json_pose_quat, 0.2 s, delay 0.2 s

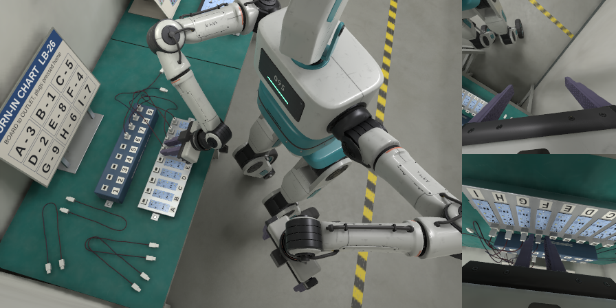R 457 -139 52, 50 -50 -70, 71 71 0, 25. L 363 376 259, 0 0 -100, 0 100 0, 128. Base. Camera 561 436 1183, -23 -36 -91, -87 50 2
{"right": {"position": [0.457, -0.139, 0.052], "rotation": [0.355, 0.352, 0.853, -0.149], "gripper": 0.025}, "left": {"position": [0.363, 0.376, 0.259], "rotation": [0.000, 0.000, -1.000, 0.000], "gripper": 0.128}, "base": [0.000, 0.000, 0.000]}

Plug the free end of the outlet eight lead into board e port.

{"right": {"position": [0.430, -0.118, 0.112], "rotation": [0.309, 0.366, 0.866, -0.144]}}
